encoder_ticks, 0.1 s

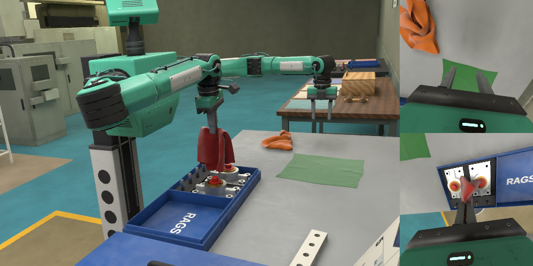R joints 95 53 -83 128 102 -89 77, 438 -174 225, -1 15 -99, -2 -99 -15, 3. L joints 89 39 -86 72 -92 93 -57, 717 303 160, -1 1 -100, 100 0 -1, 50. Torso joints 678. Base. Camera 871 -1184 526, -42 87 -27, 91 41 -7
3130,2648,1108,3506,3205,1037,2926,3,3061,2494,1066,2872,1003,3106,1400,50,678,0,0,2048

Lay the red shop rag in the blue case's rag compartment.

3116,2728,1120,3519,3216,1041,2860,5,3061,2494,1066,2872,1003,3106,1401,50,679,0,0,2048
